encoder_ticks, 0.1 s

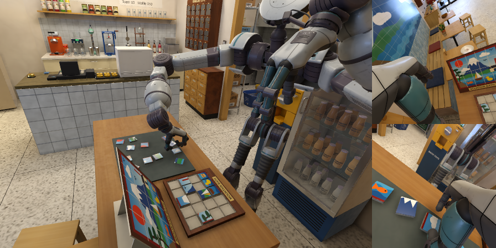R joints 89 46 -103 98 -70 86 59, 512 -215 32, 0 1 -100, -98 20 0, 29, tips 24 24 133, 24 92 135, 9 54 92. L joints 85 56 -38 114 65 -103 42, 647 303 506, 0 0 -100, -100 0 0, 119, tips 22 14 152, 30 -130 154, 6 -130 154. Torso joints 543. Base. Camera 1091 474 666, -60 -65 -47, -75 66 5
3058,2575,875,3162,1256,3025,2720,29,24,24,133,24,92,135,9,54,92,3014,2679,1614,3348,2791,876,2529,119,22,14,152,30,-130,154,6,-130,154,543,0,0,2048

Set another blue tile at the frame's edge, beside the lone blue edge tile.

3057,2576,873,3161,1254,3026,2720,29,24,24,133,24,93,135,9,54,92,3014,2679,1614,3348,2790,875,2529,119,22,14,152,30,-130,154,6,-130,154,543,0,0,2048
